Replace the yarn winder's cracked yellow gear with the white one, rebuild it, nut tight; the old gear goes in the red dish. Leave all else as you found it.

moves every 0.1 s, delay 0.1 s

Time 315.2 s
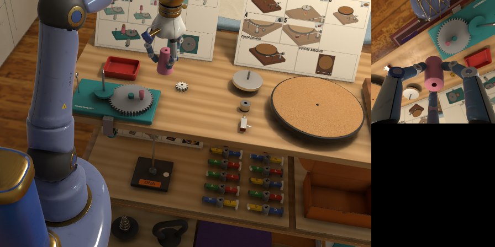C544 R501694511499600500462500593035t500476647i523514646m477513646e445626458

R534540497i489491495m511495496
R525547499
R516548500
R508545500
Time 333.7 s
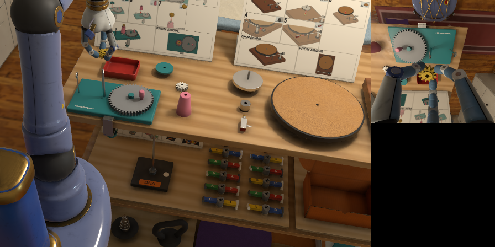C544 R451697522500600500417500556029t500473647i509505647m475514647e436623449

R511501532500482501500
R510501532501482501500e498502505
R511501532501482500500
R510502532501482500500
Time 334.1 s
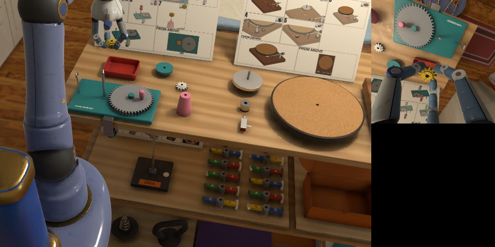C544 R455697534499600500405499533029t500473647i509505647m475514647e435627462

R511505532501482500500
R511509532501482500500
R510513530501482499500
R510519527501482500500
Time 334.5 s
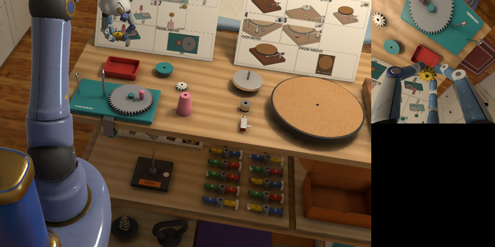C544 R459699546499600499400499507029t500473647i509505647m475514647e436634474

R508523522501482500500
R507528517501482500500
R506530512501483500500
R504531508500484500500
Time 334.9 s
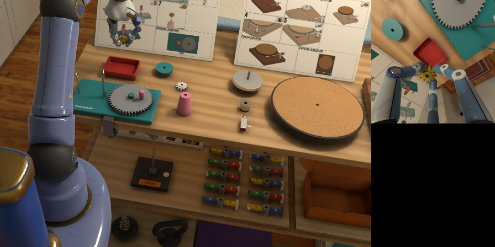C544 R462710554499600500402499480029t500473647i509505647m475514647e439640483

R503530505500487499500
R501524504501492499500
R501517503
R501510503
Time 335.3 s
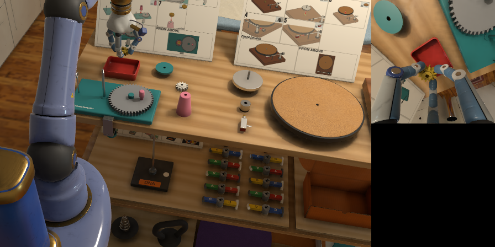C544 R463721555500600500406500465029t500473647i509505647m475514647e440643485

R501505503
hold
hold
R501512503
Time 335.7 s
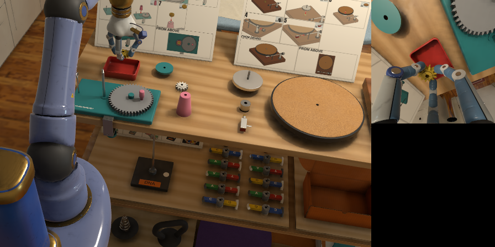C544 R463722555500600500406500465029t500473647i509505647m475514647e440643486

R501524503
R501529503
R500525503
R500520503
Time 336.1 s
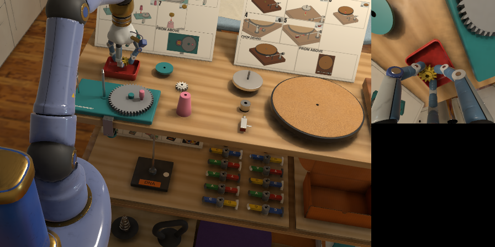C544 R463731555500600500406500465029t500473647i509505647m475514647e441645487

R501514503
hold
R501503502
hold
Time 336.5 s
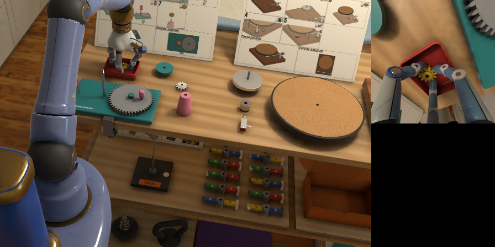C544 R463736555500600500406500465029t500473647i509505647m475514647e441646489

hold
Rt500495500i503501500m496502500
Rt500496499m497502500
hold
Rt500496499i503502500m497502499
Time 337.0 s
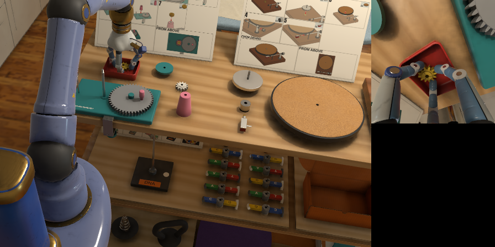C544 R463736555500600500406500465033t500470647i511506647m473516647e441646489

Rt500494500i501501500
Rt500495501i501501500m497502500
Rm499501501
hold
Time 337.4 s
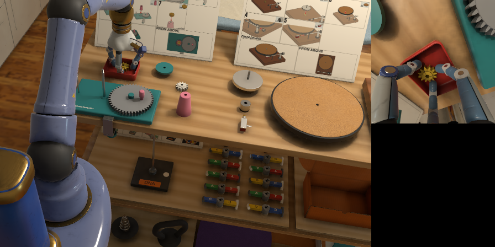C544 R463736555500600500406500465041t500464646i512507647m470517646e441646489

hold
R501490503m501499500e493480480
R501479503
R500471503500503500500m500499500
R501470503499506500500m499500500
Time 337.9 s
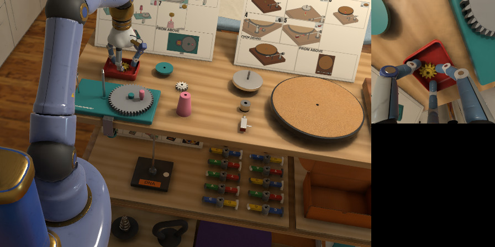C544 R463730555500600500406500465041t500464647i513507647m470517647e440644487

R503471503499511500500t500501500
R505472502499515500500m499501500
R509474499500517500500
R513477498500517500500
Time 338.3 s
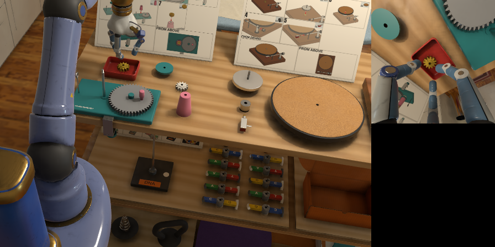C544 R464719555500600500402500479041t500464647i513507647m469517647e440643485

R517481496499517500500
R520484495499517500500
R524489494500517500500
R525493494500517500500
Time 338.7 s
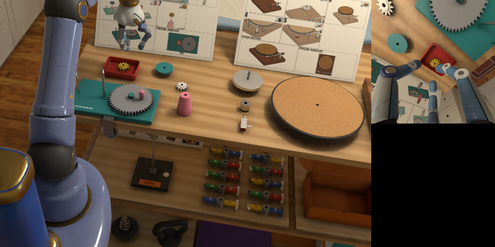C544 R470711552500600500400500504041t500464647i513507647m469518647e441641483

R526498494499518500500
R526500494499517500500
R527500493499517500500
R527500492500517500500
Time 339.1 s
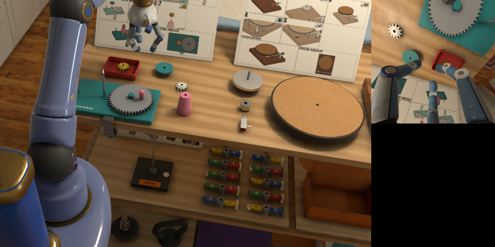C544 R480709549500600500404500529041t500464647i513507647m469518647e445641483

R527501493500517499500e499485482
R527500493500517499500
R527500494499517500500
R528500493499517500500
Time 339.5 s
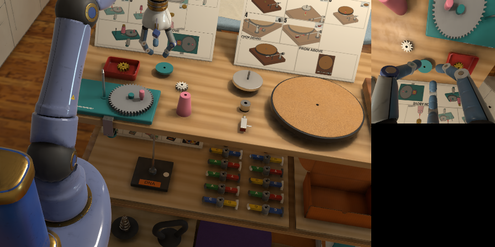C544 R491709545500600500414500551041t500464647i513507647m469518647e448642483

R528503494500517499500
R526505494500518499500
R525510494500518500500
R523516496500517500500
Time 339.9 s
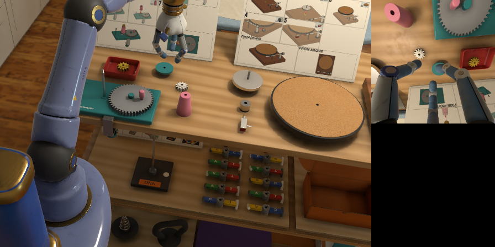C544 R502710541500600500430500571041t500464647i513507647m469518647e452644484

R518521498500517499500
R513523500499517499500
R507521502499517500500
R504517503500516500500
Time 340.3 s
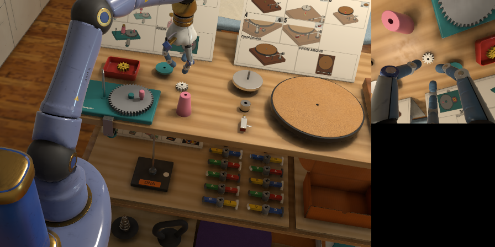C544 R509718539500600500449500586041t500464647i513507647m469518647e455647486

R503510503500510499500
R502505503
hold
R501501503500500500500
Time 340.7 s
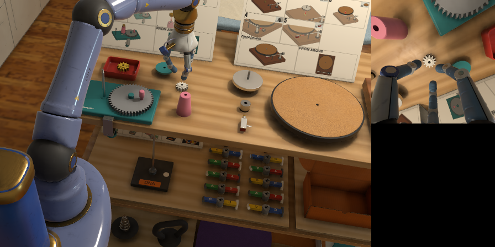C544 R510722539500600500463500593041t500464647i513507647m469518647e455648488

hold
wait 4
R503500502
hold
hold
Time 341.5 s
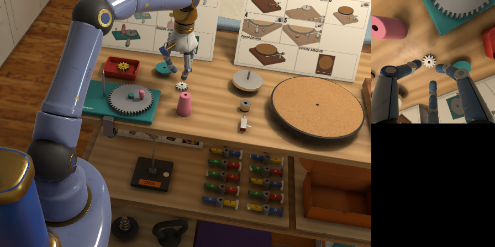C544 R510722539500600500463500593041t500464647i513507647m469518647e455648488

hold
R501508501500493500500
R501516500500486500500
R501520499500483500500
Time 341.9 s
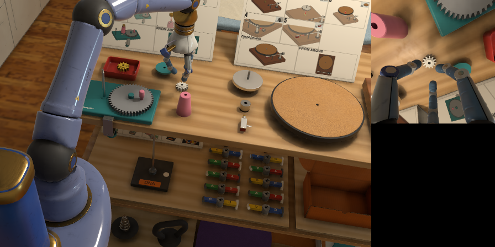C544 R510724539500600500457500590041t500464647i513507647m469518647e455648488

R501521500500484500500e493484487
R501521501500489500500
R501521502
R501518502
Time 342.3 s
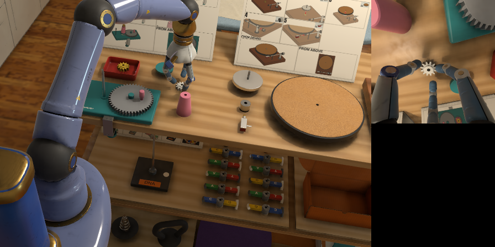C544 R510733538499600500441500580041t500464647i513507647m469518647e456649489

R501513502
R501507502
R502504502
hold
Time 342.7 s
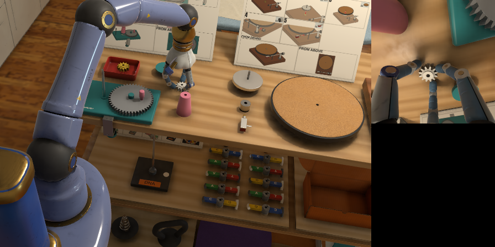C544 R510737538500600500441500580041t500464647i513507647m469518647e456651490

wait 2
R501501502t500499499
R500499502
hold
R501499502
Rt500501501
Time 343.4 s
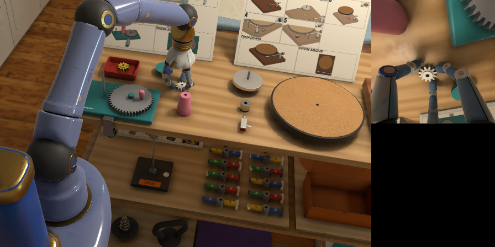C544 R509737538500600500441500580042t500464646i513507647m469518647e456650490

hold
Rt500504501i497499500m504498500
Rt500505500
Rt500505500
Rt500506500i497498500m504498500
Rt500505500i497498499m504498500
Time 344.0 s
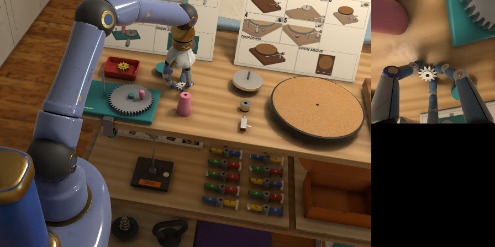C544 R509737538499600500441500580035t500469647i510506647m472516647e456650490

Ri496498499m504498500
Rt500505499i496497498m504497499
Rt500506498i496497498m504497499
Rt500508498i495496498m505496499
Rt500508497i495496497m505495498
Rt500508497i495495497
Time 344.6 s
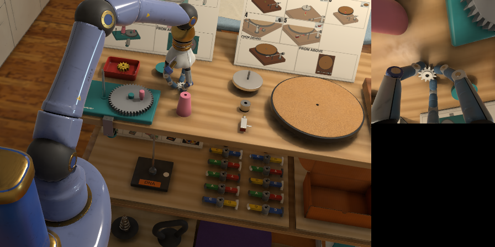C544 R510736538500600500441500580029t500473647i508505647m475515647e456650490

Rt500508497
hold
R502500503
R502492503
R501482502
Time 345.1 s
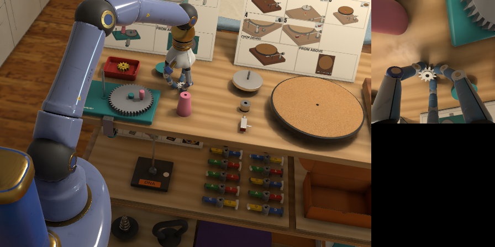C544 R510736538499600500441500580028t500473647i508506647m474515647e456650490

R500469502
R499460502500502499500
R494453500500503499500
R487451498500503500500
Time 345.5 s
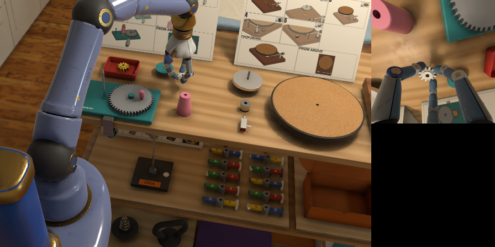C544 R509725538500600500441500581028t500473647i508506647m474515647e455646486

R477455495499503501500
R468462492499503501500e471465460
R459472489499503500500
R454481487499503500500
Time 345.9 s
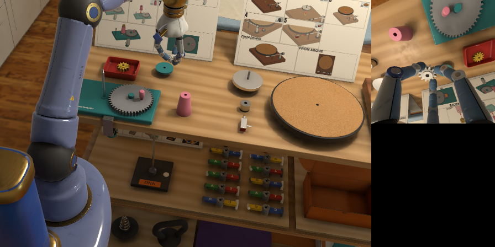C544 R500706535500600501445499584028t500473647i508506647m474515647e448638479

R451489485499503500500
R449495485499503501500
R448499485499503501500
R449501486499503500500
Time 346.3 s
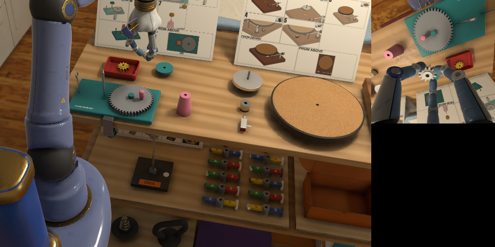C544 R480700528500600501449499586028t500473647i508506647m474515647e438629465

R452501486498503500500
R456501487498503501500
R462503490499503501500
R470505492499503501500
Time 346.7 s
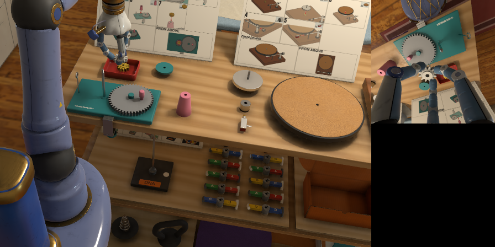C544 R459700521501600500453500588028t500473647i508506647m474515647e434624452

R480508496499503501500
R489511499499503500500
R495509501500502500500
hold
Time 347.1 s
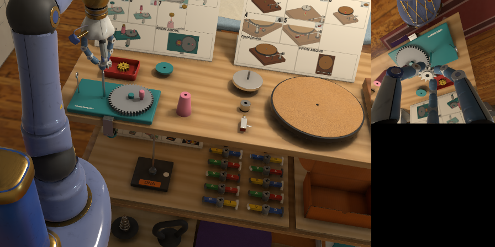C544 R450703518500600500457500590028t500473647i508506647m474515647e434622447

R500501502
hold
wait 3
R499501502
hold
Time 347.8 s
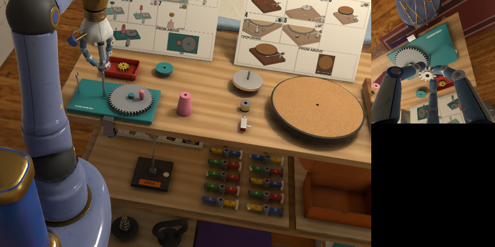C544 R450704517500600500457500590028t500473647i508506647m474515647e434622447

hold
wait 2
R500502501
R500504501
R500505501
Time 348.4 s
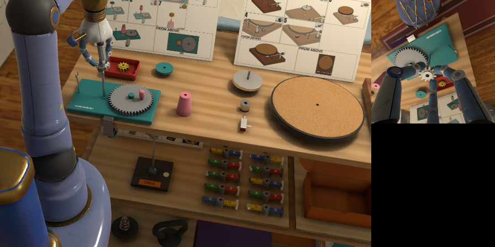C544 R449704517500600500457500590028t500473647i508506647m474515647e434622447

R500505502
R501506502
R501506502
R500505502
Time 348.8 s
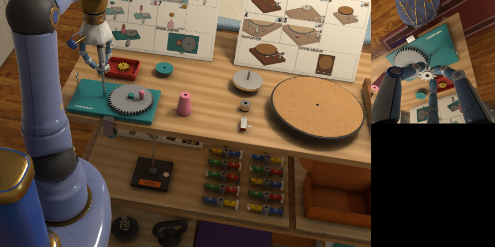C544 R449706517500600500457500590028t500473647i508506647m474515647e434622447

hold
hold
hold
R501511502
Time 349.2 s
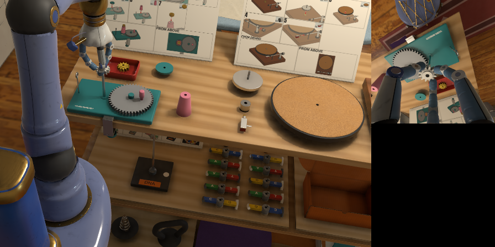C544 R449707517500600500457500590028t500473647i508506647m474515647e434623447

R501522502
R500530502
R500532502
R501531502
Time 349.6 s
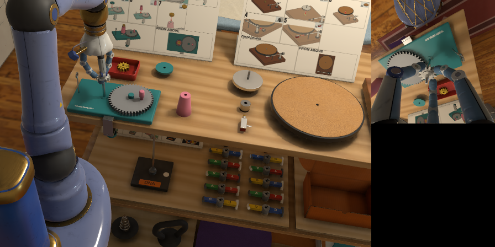C544 R449716517500600500457500590028t500474647i508506647m475515647e433623450

R501528502
R501522502
R501516502
R500513502
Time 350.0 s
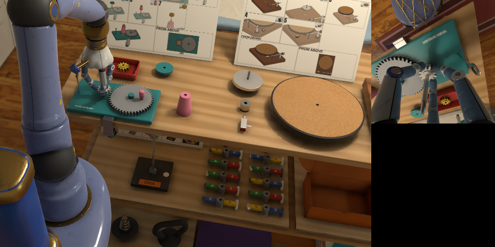C544 R449727517500600500457500590028t500474647i508506647m475515647e432625455

R500511502
R501510502
R501509501
hold
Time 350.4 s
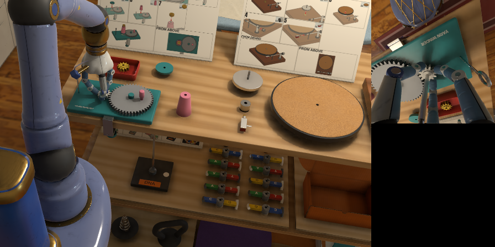C544 R449731517500600500457500590028t500474647i508506647m474514647e431626458

R501502502
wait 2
Rt500495500i503501500m497502500
Rt500497499
Rt500497499
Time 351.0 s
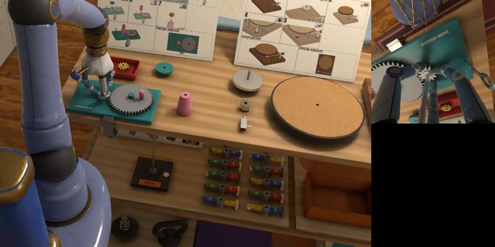C544 R449732517500600500457500590030t500472646i509506647m473515647e431626458

Rt500496499i503502500m497501500
Rt500494501m497501500
Ri502501500m498501500
hold
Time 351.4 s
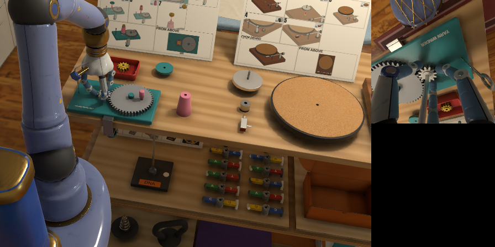C544 R449732517500600500457500590039t500466646i512508647m470517647e431626458

Ri501500500
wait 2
R501492502i518510500
R501481502t500494500i523513500m495503500
R501471502t500491500i523513500m492505500
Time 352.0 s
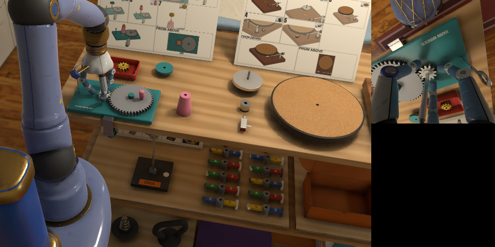C544 R449729517500600500457500590046t500465647i520512647m469517647e431626458

R501466503
R501463503
R500463503
R500463503
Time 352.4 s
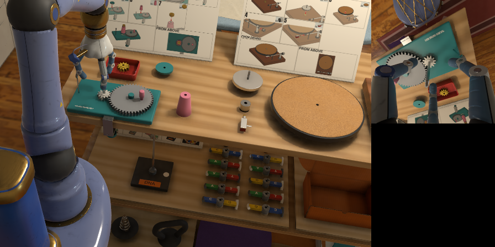C544 R449714517500600501457500590071t500456647i538522647m462522647e433623451

R502463504
R510466509
R519471517499501501500
R529483527
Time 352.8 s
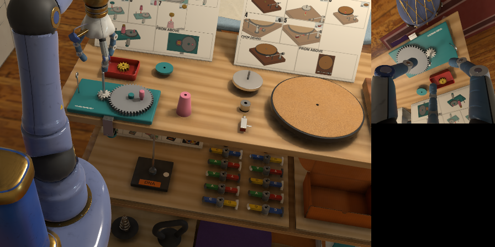C544 R452699519500600501457500590072t500456647i538522647m462522647e435622447

R538495533499501500500e500504514
R543501536500502500500e501507520
R543501536
R544501536
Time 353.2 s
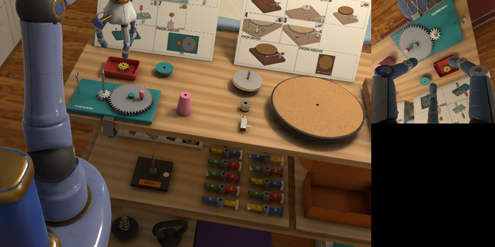C544 R467696531499600499459500591072t500456647i538522647m462522647e434628462

R544501537501501499500
R544502538501502499500
R544505537
R542514536
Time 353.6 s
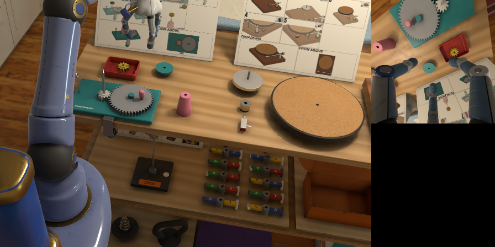C544 R484697545499600499461501592072t500456647i538522647m462522647e441639481

R538524533501501499500
R529533526501502499500
R519538518
R510537511
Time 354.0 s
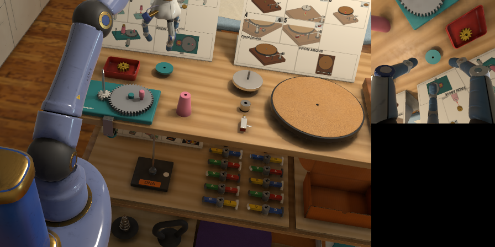C544 R496708556500600499462501593072t500456647i538522647m462522647e454654493

R505533507501501500500
R502524505
R502517504
R502509504
